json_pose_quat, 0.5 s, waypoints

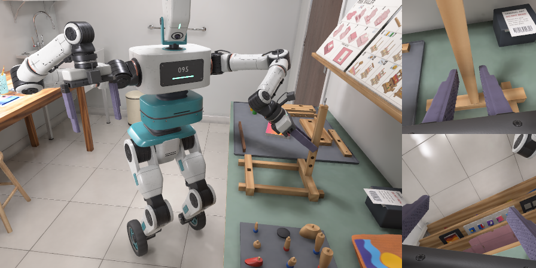R 313 -394 1024, 14 3 -99, -26 97 0, 128. L 619 268 908, 50 62 -61, 78 -63 0, 35. Base. Camera 1152 -564 1379, -75 49 -44, 54 84 3
{"right": {"position": [0.313, -0.394, 1.024], "rotation": [0.070, -0.130, 0.989, 0.008], "gripper": 0.128}, "left": {"position": [0.619, 0.268, 0.908], "rotation": [0.189, -0.809, -0.386, -0.400], "gripper": 0.035}, "base": [0.000, 0.000, 0.000]}

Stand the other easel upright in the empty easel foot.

{"left": {"position": [0.604, 0.250, 0.927], "rotation": [0.191, -0.807, -0.390, -0.399]}}
